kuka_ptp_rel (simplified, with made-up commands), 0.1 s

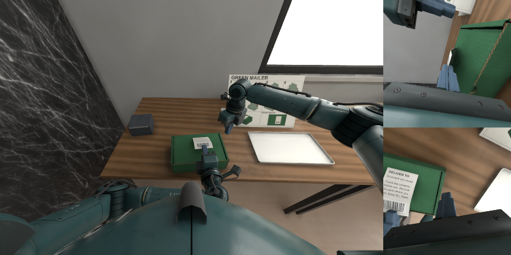R joints 79 35 -85 87 81 -88 19, 512 -166 136, 0 0 -100, 53 -85 -1, 0. L joints 34 4 -88 102 -45 -99 -5, 420 -53 130, 97 8 -21, -21 -2 -98, 0. Torso joints 413. Base. Head 0 45. Camera 111 0 563, 71 0 -71, 0 -100 0

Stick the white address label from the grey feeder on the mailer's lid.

R: PTP_REL {A1 -0.16, A2 -1.50, A3 -0.04, A4 -0.44, A5 -0.28, A6 -0.03, A7 0.80}
R: GRIP(3.5)
L: PTP_REL {A1 -0.37, A2 0.06, A3 -0.26, A4 -0.66, A5 -0.30, A6 0.36, A7 0.69}
